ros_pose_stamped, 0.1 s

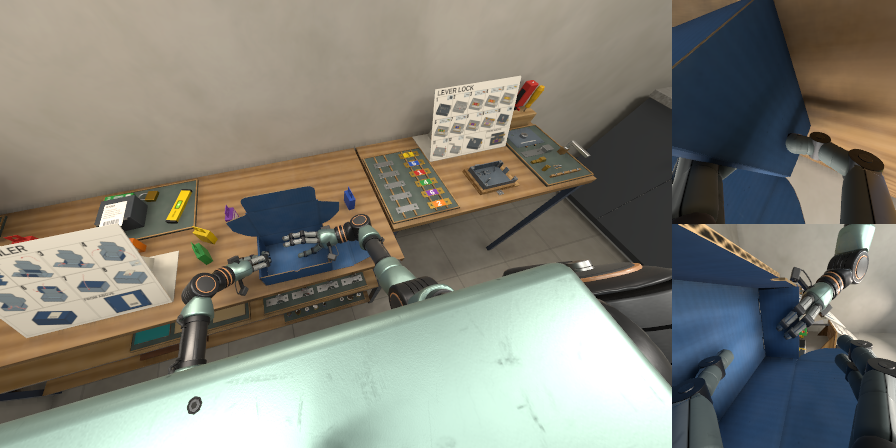R 459 32 78, 3 98 -21, 0 21 98, 115, tips 0 -66 146, 12 66 147, -12 66 147. L 480 150 42, 55 -55 -62, 38 83 -40, 10, tips 0 11 124, 12 -16 131, -12 -16 131. Base. Camera 113 -18 771, 50 -13 -86, -26 -97 0
right_pose: {position: {x: 0.4595, y: 0.0323, z: 0.0775}, orientation: {x: 0.008, y: 0.778, z: 0.628, w: 0.014}}
right_gripper: {position: 0.1147}
right_thumb: {thumb_x: 0.0000, thumb_y: -0.0661, thumb_z: 0.1457}
right_index: {index_x: 0.0115, index_y: 0.0658, index_z: 0.1468}
right_middle: {middle_x: -0.0115, middle_y: 0.0657, middle_z: 0.1467}
left_pose: {position: {x: 0.4796, y: 0.1501, z: 0.0425}, orientation: {x: 0.110, y: 0.894, z: -0.268, w: 0.341}}
left_gripper: {position: 0.0096}
left_thumb: {thumb_x: 0.0000, thumb_y: 0.0106, thumb_z: 0.1237}
left_index: {index_x: 0.0115, index_y: -0.0163, index_z: 0.1306}
left_middle: {middle_x: -0.0115, middle_y: -0.0158, middle_z: 0.1308}
base: {forward: 0.0000, left: 0.0000, turn_left: 0.000}

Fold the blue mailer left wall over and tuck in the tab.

right_pose: {position: {x: 0.4552, y: 0.0307, z: 0.0683}, orientation: {x: 0.007, y: 0.766, z: 0.642, w: 0.006}}
right_gripper: {position: 0.1261}
right_thumb: {thumb_x: 0.0000, thumb_y: -0.0829, thumb_z: 0.1402}
right_index: {index_x: 0.0115, index_y: 0.0658, index_z: 0.1469}
left_pose: {position: {x: 0.4820, y: 0.1551, z: 0.0378}, orientation: {x: 0.116, y: 0.886, z: -0.265, w: 0.362}}
left_gripper: {position: 0.0000}
left_thumb: {thumb_x: 0.0000, thumb_y: 0.0091, thumb_z: 0.1234}
left_index: {index_x: 0.0115, index_y: -0.0106, index_z: 0.1275}
left_middle: {middle_x: -0.0115, middle_y: -0.0112, middle_z: 0.1276}
base: {forward: 0.0000, left: 0.0001, turn_left: 0.000}
